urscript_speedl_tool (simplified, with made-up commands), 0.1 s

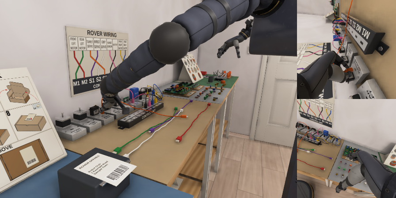R 492 45 1247, -19 94 -28, -84 0 55, 96, tips 15 -12 123, 21 106 124, 4 106 125, -13 107 122, -28 104 102. L -196 275 849, -63 68 37, -47 5 -88, 1, tips 16 -35 124, 16 -58 126, 7 -44 65, -10 -42 58, -21 -41 52. Base. Camera 335, 0 25 97, 100 -2 0

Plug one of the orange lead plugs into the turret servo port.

right: speedl(in_tool([0.000, 0.000, 0.000, 0.00, 0.00, 0.00]), a=5)
right: rq_move(0)
right: set_thumb([0.000, 0.000, 0.000])
right: set_index([0.000, 0.000, 0.000])
right: set_middle([0.000, 0.000, 0.000])
right: set_ring([0.000, 0.000, 0.000])
right: set_little([0.000, 0.000, 0.000])
left: speedl(in_tool([0.011, 0.004, 0.010, 0.06, -0.03, -0.05]), a=5)
left: rq_move(255)
left: set_thumb([0.000, 0.000, 0.000])
left: set_index([0.000, 0.000, 0.000])
left: set_middle([0.000, 0.000, 0.000])
left: set_ring([0.000, 0.000, 0.000])
left: set_little([0.000, 0.000, 0.000])
set_base([0.000, 0.000, 0.00])
